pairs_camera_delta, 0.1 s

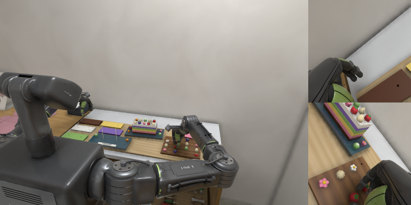R 122 231 1036, -2 91 41, -27 -40 88, 13, tips 15 27 125, 15 66 125, 6 44 74, -10 40 66, -22 39 59. L -457 64 1275, -1 91 41, -26 40 -88, 69, tips 15 -5 124, 24 -88 125, 6 -89 125, -10 -40 66, -21 -39 60. Base. Camera 1536, 1 -91 -42

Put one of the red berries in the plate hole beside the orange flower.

R: position x=+0 y=+6 z=+3 rotation rx=+0.1 ry=+0.0 rz=+0.0 grip=+1 thumb thumb_x=+0 thumb_y=+0 thumb_z=+0 index index_x=+0 index_y=+0 index_z=+0 middle middle_x=+0 middle_y=+0 middle_z=+0 ring ring_x=+0 ring_y=+0 ring_z=+0 little little_x=+0 little_y=+0 little_z=+0 | L: position x=+0 y=+0 z=+0 grip=+1 thumb thumb_x=+0 thumb_y=+1 thumb_z=+0 index index_x=+0 index_y=-1 index_z=+0 middle middle_x=+0 middle_y=+0 middle_z=+0 ring ring_x=+0 ring_y=+0 ring_z=+0 little little_x=+1 little_y=+0 little_z=+0 | base forward=+0 left=+0 turn_left=+0.0
